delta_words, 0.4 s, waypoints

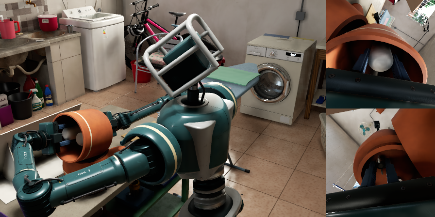R -291 646 1218, -54 -25 -81, 26 86 -43, 22. L -350 620 1132, 54 24 81, -8 -94 34, 48. Base. Camera 865, 0 41 91, 100 0 0

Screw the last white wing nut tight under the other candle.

R down 1 tipnear 23 ccw 11 tipright 36 close 9 L right 1 up 1 tipaway 28 cw 13 tipleft 41 close 3
